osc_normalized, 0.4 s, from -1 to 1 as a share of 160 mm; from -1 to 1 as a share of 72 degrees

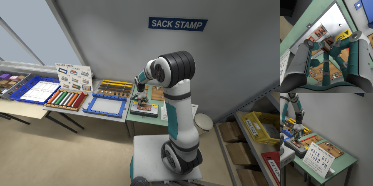R 500 153 120, -9 -4 -100, 96 -25 -8, 16, tips 0 -24 147, 26 -9 109, 7 10 146, -7 10 147, -26 -8 108. Base. Camera 18 185 851, 62 -2 -78, -3 -100 0

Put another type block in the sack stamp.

[0.003, 0.011, -0.102, 0.000, 0.000, 0.000, 0.99, 0.000, 0.000, 0.000, 0.000, 0.000, 0.000, 0.000, 0.000, 0.000, 0.000, 0.000, 0.000, 0.000, 0.000, 0.000, 0.000, 0.000, 0.000]
